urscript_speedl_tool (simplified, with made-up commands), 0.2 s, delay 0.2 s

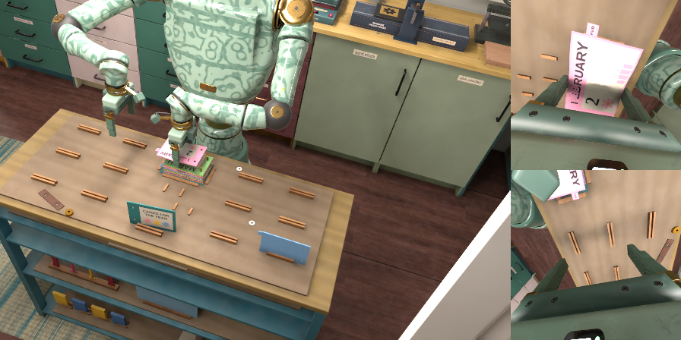R -331 977 1123, 0 100 0, -31 0 -95, 110. L -139 1077 1106, 1 100 1, 31 -1 95, 94. Base. Camera 1166, 7 72 69, 100 -10 0

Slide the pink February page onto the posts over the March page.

right: speedl(in_tool([0.000, 0.000, 0.000, 0.00, 0.00, 0.00]), a=5)
right: rq_move(1)
left: speedl(in_tool([-0.003, 0.001, 0.002, -0.04, 0.02, -0.01]), a=5)
left: rq_move(37)
set_base([0.000, 0.000, 0.00])
